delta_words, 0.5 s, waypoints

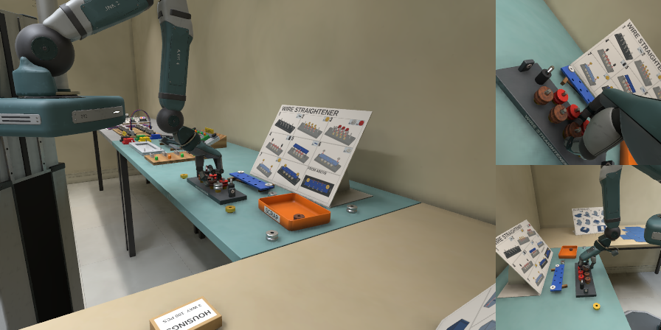R -114 290 965, 11 99 -6, 80 -5 60, 10, tips 15 30 124, 15 66 125, 6 43 71. Base. Camera 331, 0 24 97, 100 0 0

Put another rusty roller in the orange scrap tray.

R left 1 up 14 away 1 tipaway 0 close 10t503522492i503478493m500500495 B500500500
